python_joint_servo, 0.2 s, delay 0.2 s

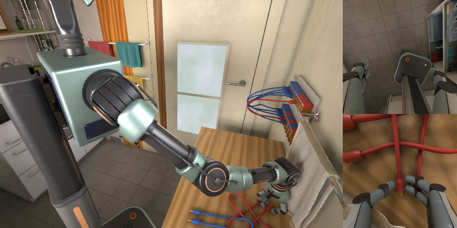R joints 28 33 47 30 -77 -105, 521 -540 801, 6 0 -100, 12 99 0, 20, tips 0 -18 143, 12 19 145, -12 19 145. L joints -26 5 121 5 -95 107, 273 254 800, 0 0 -100, 25 -97 0, 126, tips 0 75 145, 12 -74 147, -12 -74 147. Torso joints 787. Base. Camera -68 -616 1523, 54 67 -51, 77 -63 -2
right.servo_j([0.493, 0.569, 0.819, 0.524, -1.346, -1.837])
right.gripper.move(0.020)
right.move_thumb(0.000, -0.018, 0.143)
right.move_index(0.012, 0.019, 0.145)
right.move_middle(-0.012, 0.019, 0.145)
left.servo_j([-0.462, 0.094, 2.120, 0.084, -1.651, 1.872])
left.gripper.move(0.126)
left.move_thumb(0.000, 0.075, 0.145)
left.move_index(0.012, -0.074, 0.147)
left.move_middle(-0.012, -0.074, 0.147)
torso.move(0.787)
base.move(0.000, 0.000, 0.000)

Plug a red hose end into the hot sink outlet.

right.servo_j([0.505, 0.559, 0.781, 0.513, -1.318, -1.851])
right.gripper.move(0.031)
right.move_thumb(0.000, -0.024, 0.146)
right.move_index(0.012, 0.023, 0.146)
right.move_middle(-0.012, 0.023, 0.147)
left.servo_j([-0.461, 0.092, 2.119, 0.081, -1.653, 1.870])
